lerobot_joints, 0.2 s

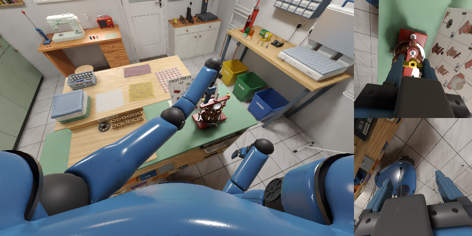R joints 40 -9 121 0 -112 -20, 300 -400 918, 0 0 -100, -34 -94 0, 94. L joints -35 62 47 0 -109 151, 609 -161 1127, 0 0 -100, 90 43 0, 41. Torso joints 758. Base. Camera 101 0 1672, 56 1 -83, 1 -100 0
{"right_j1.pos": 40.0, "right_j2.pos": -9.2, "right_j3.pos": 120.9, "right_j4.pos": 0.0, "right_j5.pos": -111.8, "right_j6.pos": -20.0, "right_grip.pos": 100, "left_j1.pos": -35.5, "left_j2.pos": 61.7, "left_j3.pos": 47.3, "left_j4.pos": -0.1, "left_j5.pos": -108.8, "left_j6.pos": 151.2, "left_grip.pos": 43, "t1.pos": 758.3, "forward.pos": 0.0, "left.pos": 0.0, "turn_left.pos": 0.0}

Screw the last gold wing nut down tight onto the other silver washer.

{"right_j1.pos": 40.0, "right_j2.pos": -9.2, "right_j3.pos": 120.9, "right_j4.pos": 0.0, "right_j5.pos": -111.8, "right_j6.pos": -20.0, "right_grip.pos": 100, "left_j1.pos": -35.5, "left_j2.pos": 61.7, "left_j3.pos": 47.1, "left_j4.pos": -0.1, "left_j5.pos": -108.7, "left_j6.pos": 151.1, "left_grip.pos": 1, "t1.pos": 758.3, "forward.pos": 0.0, "left.pos": 0.1, "turn_left.pos": 0.0}
